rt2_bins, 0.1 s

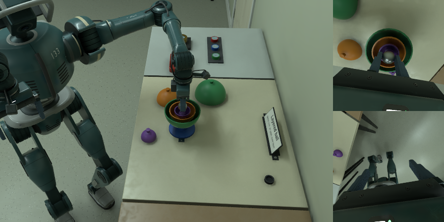R 315 -159 338, 0 0 -100, 0 -100 0, 110. L 419 387 139, 1 1 -100, 71 -70 0, 35. Base. Camera 1092 -273 1039, -54 46 -70, 66 75 -2

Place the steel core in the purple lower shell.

0 128 128 128 128 128 128 0 128 128 126 128 128 128 188 128 128 128
